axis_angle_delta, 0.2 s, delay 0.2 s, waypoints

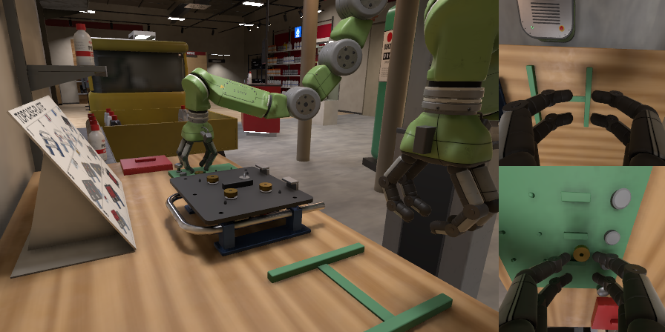R 530 -384 29, 1 -17 -99, 100 7 0, 32, tips 18 -24 146, 18 24 147, -18 24 146, -18 -24 147. L 433 310 113, 0 0 -100, -1 100 0, 24, tips 18 20 131, 18 -20 131, -18 -20 131, -18 20 130. Base. Camera 818 536 302, -44 -85 -28, -89 46 0

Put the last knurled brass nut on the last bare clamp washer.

right position: 0.0 0.0 -1.0; rotation: 0.38 -0.37 0.85 0.2; gripper: 3.2; thumb: 0.0 0.0 0.0; index: 0.0 0.0 0.0; middle: 0.0 0.0 0.0; ring: 0.0 0.0 0.0
left position: 0.0 0.0 0.0; rotation: -0.66 -0.72 -0.21 0.1; gripper: 2.5; thumb: 0.0 0.1 -0.1; index: 0.0 0.0 0.0; middle: 0.0 -0.1 0.0; ring: 0.0 0.1 0.0
base: 0.0 0.0 0.0
